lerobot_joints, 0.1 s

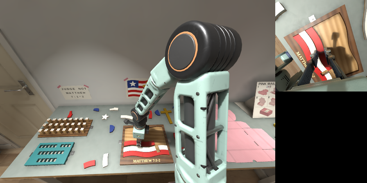R joints -5 23 20 137 -19 23 -41, 330 124 845, 0 0 -100, 99 -15 0, 26. Torso joints 341. Base. Camera 7 135 1491, 80 0 -60, 0 -100 0
{"j1.pos": -4.5, "j2.pos": 22.6, "j3.pos": 19.5, "j4.pos": 137.0, "j5.pos": -19.4, "j6.pos": 22.6, "j7.pos": -40.9, "grip.pos": 19, "t1.pos": 340.9, "forward.pos": 0.0, "left.pos": 0.0, "turn_left.pos": 0.0}

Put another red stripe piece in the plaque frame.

{"j1.pos": -5.4, "j2.pos": 23.1, "j3.pos": 18.9, "j4.pos": 137.4, "j5.pos": -20.0, "j6.pos": 21.7, "j7.pos": -40.0, "grip.pos": 12, "t1.pos": 341.0, "forward.pos": 0.0, "left.pos": -0.2, "turn_left.pos": 0.0}
